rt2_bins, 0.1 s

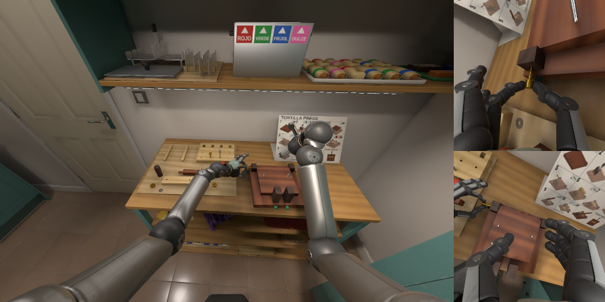R 661 -290 265, 56 -3 -83, 33 -91 25, 53, tips 0 -36 145, 23 35 147, 0 35 147, -23 35 146. L 746 -108 59, 53 -66 -53, -76 -9 -64, 9, tips 0 13 144, 23 -78 145, 0 -13 146, -23 -78 145. Base. Head 0 41. Camera 141 0 727, 75 0 -66, 0 -100 0

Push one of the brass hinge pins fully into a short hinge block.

0 128 128 128 128 128 128 147 128 128 128 128 128 128 128 128 128 128 128 128 128 126 128 127 128 128 255 128 128 128 128 128 128 128 128 128 128 128 128 128 128 128 128 128
